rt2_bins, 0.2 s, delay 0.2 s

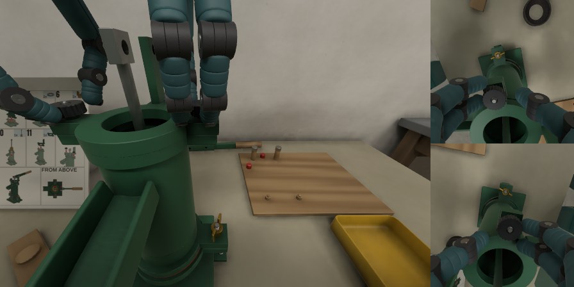R 342 20 275, 0 0 -100, -97 -23 0, 31, tips 0 -23 145, 12 27 147, -12 23 147. L 347 138 276, 0 0 -100, 96 -27 0, 30, tips 0 23 145, 12 -24 147, -12 -26 148. Base. Head 0 30. Camera 197 -2 310, 87 0 -50, 0 -100 0

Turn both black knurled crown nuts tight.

0 125 113 128 128 128 128 199 128 128 128 128 128 128 128 128 128 118 116 128 128 128 128 200 128 128 128 128 127 129 128 128 128 128 128 128 128 128
